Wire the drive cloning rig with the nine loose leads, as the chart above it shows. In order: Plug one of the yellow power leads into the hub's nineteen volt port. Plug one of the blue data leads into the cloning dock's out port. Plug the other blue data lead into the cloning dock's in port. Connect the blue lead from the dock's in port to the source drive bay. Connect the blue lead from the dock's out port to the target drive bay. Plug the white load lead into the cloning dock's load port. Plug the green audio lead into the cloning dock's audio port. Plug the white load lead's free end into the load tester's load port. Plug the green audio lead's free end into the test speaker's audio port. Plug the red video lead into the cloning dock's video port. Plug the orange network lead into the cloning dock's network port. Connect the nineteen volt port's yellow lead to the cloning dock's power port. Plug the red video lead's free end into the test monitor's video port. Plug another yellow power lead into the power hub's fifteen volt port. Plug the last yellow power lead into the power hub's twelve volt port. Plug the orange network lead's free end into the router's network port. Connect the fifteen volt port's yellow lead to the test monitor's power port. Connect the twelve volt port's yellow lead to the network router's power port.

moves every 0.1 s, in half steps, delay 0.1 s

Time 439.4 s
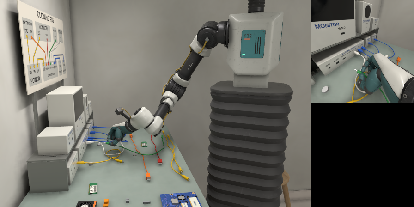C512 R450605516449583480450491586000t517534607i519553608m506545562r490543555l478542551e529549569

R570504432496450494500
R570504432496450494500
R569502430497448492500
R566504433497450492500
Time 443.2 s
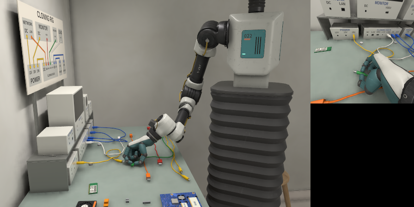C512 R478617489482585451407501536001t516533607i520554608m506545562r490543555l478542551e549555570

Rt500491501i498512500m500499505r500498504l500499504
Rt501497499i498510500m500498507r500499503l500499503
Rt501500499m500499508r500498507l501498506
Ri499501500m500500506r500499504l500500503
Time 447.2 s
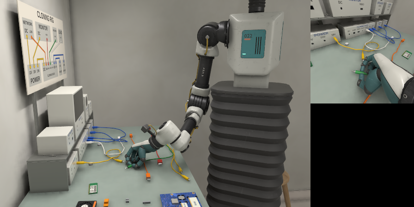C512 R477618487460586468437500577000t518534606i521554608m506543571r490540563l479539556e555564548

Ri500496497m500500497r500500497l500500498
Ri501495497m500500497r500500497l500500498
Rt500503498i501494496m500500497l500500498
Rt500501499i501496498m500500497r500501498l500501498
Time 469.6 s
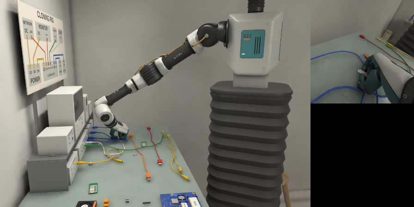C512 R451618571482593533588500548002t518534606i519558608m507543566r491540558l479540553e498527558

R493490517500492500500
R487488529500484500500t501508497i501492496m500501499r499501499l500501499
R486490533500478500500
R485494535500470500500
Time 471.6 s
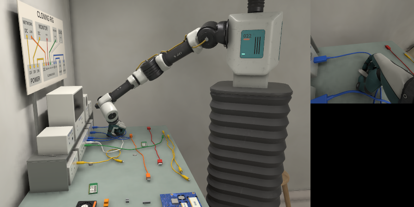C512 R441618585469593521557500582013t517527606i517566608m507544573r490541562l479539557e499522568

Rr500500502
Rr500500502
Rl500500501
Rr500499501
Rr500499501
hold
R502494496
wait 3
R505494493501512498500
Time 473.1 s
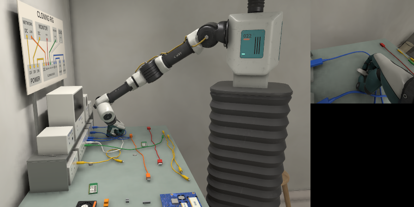C512 R442618583474593527569498573013t517527606i517566608m507544574r490540566l479539559e498525562

R510502491503520497500
R509500493
R511500496501504498500t500500501
hold
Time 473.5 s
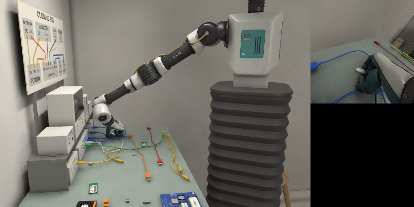C512 R443618582479593531577496564012t519528605i517566608m507544574r490540566l479539559e496527552

Rt498504501i500495500
R507498499t499504501
Ri501495500
Ri501495500
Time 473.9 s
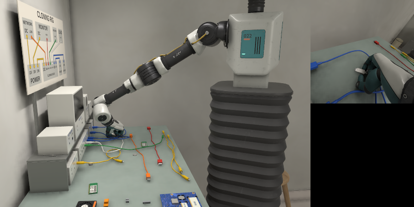C512 R442618582480593531577495564008t519530606i518562608m507544574r490540566l479539559e495527550

Rt499503500i501495500
Ri500495500
Rt498498500i500495500
Rt499503499i501497498
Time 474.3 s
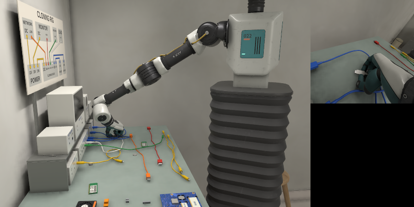C512 R442618582480593531577495564005t519531606i518557608m507544574r490540566l479539559e495527550

Rt499508498i501494496m500500497r500500497l500501498
Rt500511496i502492494l501500497
Rm500500497r500500497l501501497
Rt500509496i502491495m500500497r500500497l501501497
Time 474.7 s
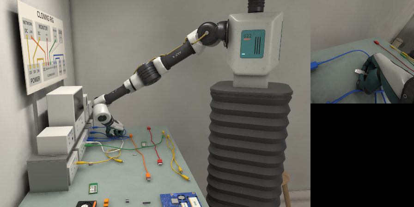C512 R442618582480593531577495564002t519533605i519557608m507544571r490540563l479539557e495527550

Rm500500497r500500497
Ri501490495m500500497r500500497l500500498
Rt499509496m500500497r500500497l500500498
hold
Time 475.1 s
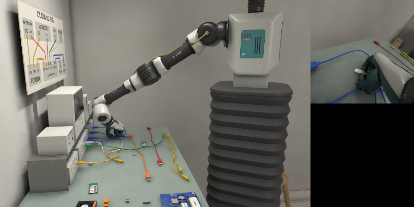C512 R443618582480593532577495564002t520534606i519557608m507544567r490540560l479540554e495527550

R505494498m500500497r500501498l500501498
hold
hold
Ri502489494m500501498r499501499l500501499
hold
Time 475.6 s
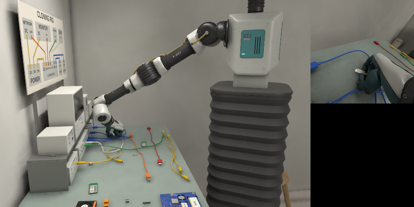C512 R442618582480593532577495564002t519534606i518557608m507545563r490541557l478541552e495527550

hold
Rr500501499
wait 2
Rt499508497i502491495m500500501r500501500
Rt499503499i501498497m500499505r500498502l501499503
Rt498497501i499505499m499501507r500498507l501497505
R505494498t498494502i499508499m499499509r500499505l500498504
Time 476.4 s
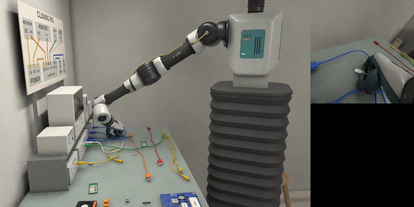C512 R442618582480593532577495564002t519534606i519558608m507544566r490541558l479541553e495527550

Rt498493503i499507500m500498505r500500503l500499503
Rt498493501m500499504r500500502
Rt498494501i500501500m500500502r500500502l500500502
Rt498494501r500500502
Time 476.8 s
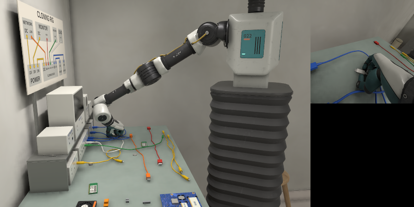C512 R443618582480593532577495564009t518530606i517566608m506543573r490540563l479539557e495527550

R503496499i500499500r500500502l500500502
R500498504r500500502
R503500503t500501502i500495501
R506500502l501500501
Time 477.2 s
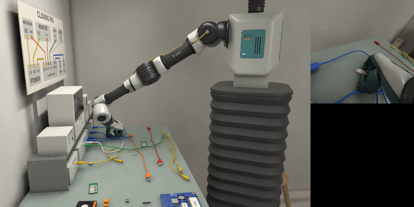C512 R442618583480593531577495564010t515529604i518565608m506544574r490540565l478539559e494526548

Rt502501502i501495500
Rt502502502i501494500
hold
Rt501503502i500495500
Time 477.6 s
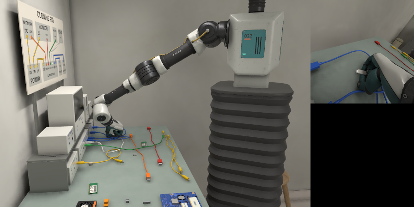C512 R442618583479593531577496564004t516532604i519559608m506544574r490541566l479539560e493525544

Rt501499501i500499499
Rt501503500i501495497m500500499r500500499l500500499
Rt502506498i502492495m500500497r500500497l500500497
Rt502508498i502490495
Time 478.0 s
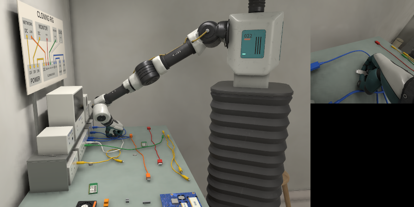C512 R441618583479593531577496564002t517533604i519558608m506544573r490541565l479539559e493525544

Rm500500497r500500497l501500497
Rm500500497r500500497l501501498
Rt500507498m500500497l501501498
Ri501489495m500500497r500500497l500500498
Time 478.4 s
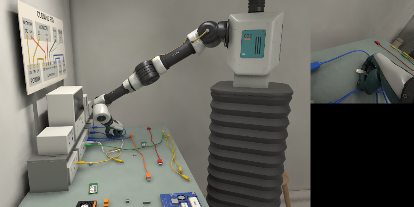C512 R442618583480593531577495564001t518534605i519558608m506544569r490540561l479540555e493525544

hold
R505494498500500500500t501508497m500500497r500501497l500500498
hold
Ri502489494m500500497r500501498l500501498
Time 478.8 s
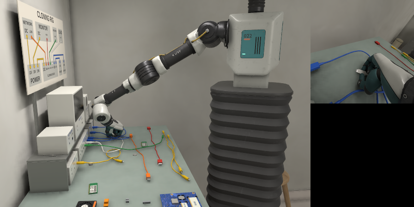C512 R441618583480593531577495564001t517535605i518557608m506544566r490541558l479540553e493525544

hold
R505492498m500501498r499501499l500501499
hold
hold
hold
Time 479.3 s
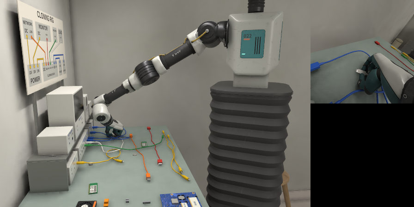C512 R441618583480593531577495564001t517535605i518557609m506544563r490542557l478541551e493525545

R507492499500500500500r500501499l500501499
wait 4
Ri502490494m500500501r500500501l500500501
Rt500504499i501495497m500499504r500499502
Rt500499501i500502499m500499509r500498506l501498504
Rt500496501i499505499m500501508r500497507l501498505
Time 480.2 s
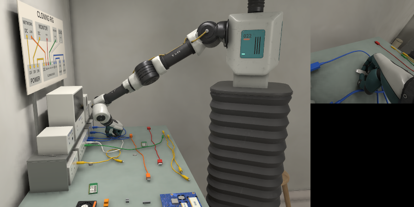C512 R441618583480593531577495564001t517535605i518558609m506544565r490542557l478542552e493525545

R508494497t500496501i499505499m500500507r500499507
Rt500496501i500504499
Ri500501500m500500502r500500502l500500502
Rt500497502m500500501r500500501
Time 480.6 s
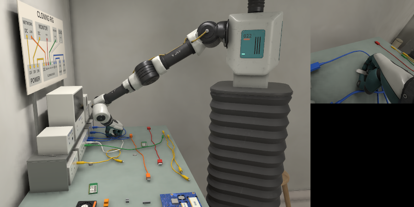C512 R441618583480593531577495564006t518532605i518564607m506543574r490540565l478540556e493525545

R509496495t500497502r500500501l500500502
R511500494e509506515
R515502496t500502501i501495500l501499502e512512523
R514502497t499502501e510508517
R514502497500500500500t498503501i500495500e504504502
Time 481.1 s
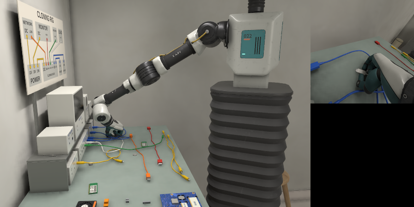C512 R442618583480593531577495564006t519532605i518562608m506544574r490540566l478540559e494526547

Re502504494
Rt498500500i500498499
Rt498504498i501495497m500500498r500500498l500500498
Rt499508497i502492496m500500497r500500497
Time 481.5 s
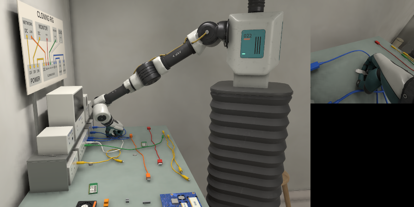C512 R442618583479593531577496564003t520533606i518559608m506543574r490540566l479539560e494526548

Rt499509497i502491496m500500497l501500497
R512500498m500500497r500500497
Rm500500497r500500497l501501497
Ri501491496m500500497r500500497
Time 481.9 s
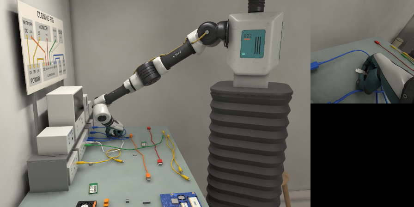C512 R442618583479593531577496564002t520534605i519558607m506544571r490540563l479539557e495526548

Rt499509497m500500497r500500497l500500498
Rm500500497r500500497l500500498
hold
R509492499m500500497r500501498l500501498
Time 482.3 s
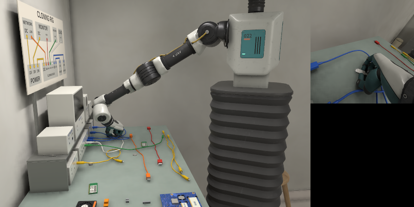C512 R442618582479593531577496564002t520534605i519558608m506544567r490540559l479540554e494526548

R511480500
R516470503502498501500
R522466505502494501500m500501498r500501499l500501499
R534464508501490503500t499509496i501490494
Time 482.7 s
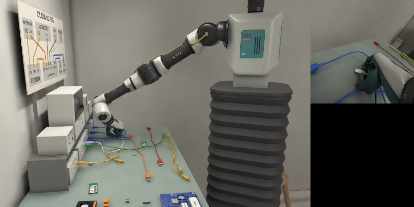C512 R443616583479593531577495564001t519535606i519558609m506544564r490541558l479541552e496526556

R542464509501488503500m500501499r499501499
R546466509502488501500r499501499
R541472507502490501500
R533478505502492501500
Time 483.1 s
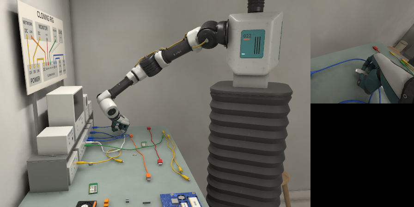C512 R450610585476592531572496570001t518535606i519558608m506545562r490542556l478542551e497515571

R518486503i502491495r500501499
Rt500507497
Rt500504498i501494497
hold
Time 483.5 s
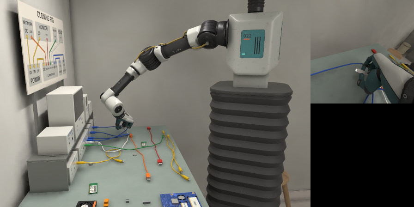C512 R454608586474592531569495572001t518535606i519558608m506545562r490543556l478542551e496509574

Rm500500501
Rr500500501
R502494496
R501494494 B500500498
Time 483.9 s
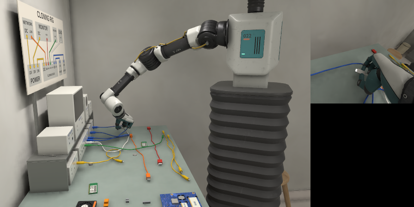C512 R454608586474592531569495572002t518534606i519557608m506545563r490543556l478542551e496509574

R498494488500498500500 B500500496
R497496481 B499500493
R494496473500496500500 B499499491
R490496467500494500500 B499499488
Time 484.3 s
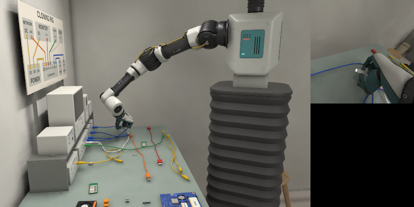C512 R454608586475592531570495572002t518534606i519557608m506545563r490543557l478542551e497510575

R486494461500492500500 B499499485
R484496456499492502500 B498500483
R485496450499492502500 B498499481
R483496447500492500500 B498499479
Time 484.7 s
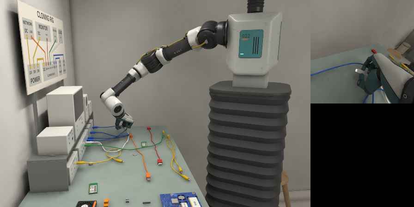C512 R454608586474592530569496572002t518534606i519558608m506545563r490543557l478542551e499513578

R481494444500490500500 B498499478
R481496442502490501500 B498499477
R480496439502490501500 B498499476
R479498437500490500500 B498499476
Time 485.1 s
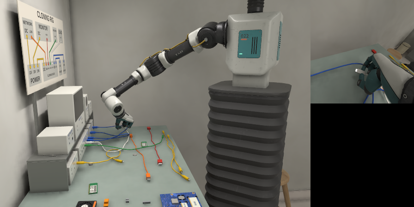C512 R454608586474592531569495572002t518534606i519557608m506545563r490543557l478542551e503518581

R479496439500488500500 B498499476
R480496439499488502500 B498499476
R481496442499490502500 B498499477
R482496446500492500500 B499499479
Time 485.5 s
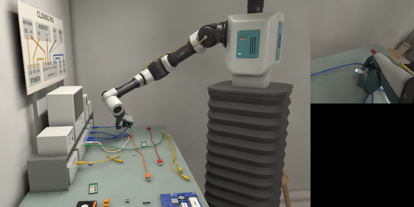C512 R454608586474592530569496572002t518534606i519557608m506545563r490543557l478542551e507524583

R483496449502492501500 B499499480
R485496454502492501500 B498499482
R488496458500492500500 B498499484
R488496467500494500500 B499500487
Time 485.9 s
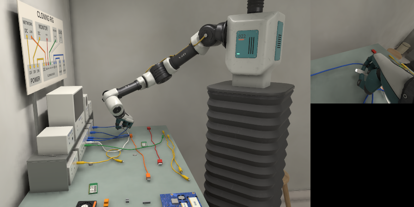C512 R454608586474592531569495572002t518534606i519558608m506545563r490543557l478542551e510529583

R490498472500494500500 B499500489
R492496477 B499500491
R496496483 B500499494
hold
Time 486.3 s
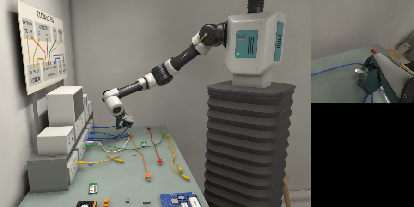C512 R454608586475592531569495572002t518534606i519557608m506545563r490543557l478542551e512531583

hold
hold
hold
hold
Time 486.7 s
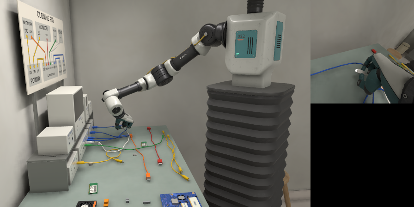C512 R453608586475592531569495572002t518534606i519558608m506545563r490543557l478542551e512531582

R522488505501494503500
R540480513503488503500
R558468523504476506500
R561458526503468508500t500506498i501494497
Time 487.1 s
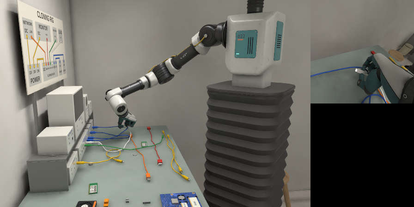C512 R458606587471591530566496575002t518534606i519557608m506545563r490543557l478542551e513529588

R532450522503462508500t500507497i501493496r500500499
R478446517503458508500t500508496i501492495
R425448512504460506500t499511494i501492496m500500499
R397454506502466505500t499512493
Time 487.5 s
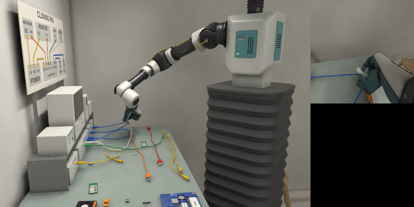C512 R459597591459588523544497590003t519532608i519555607m506545563r490543556l478542551e513513601

R390462503502470505500t500511494
R395464501501472507500t502512494r500501500
R410466501500472504500i502492496
R428468500499472502500
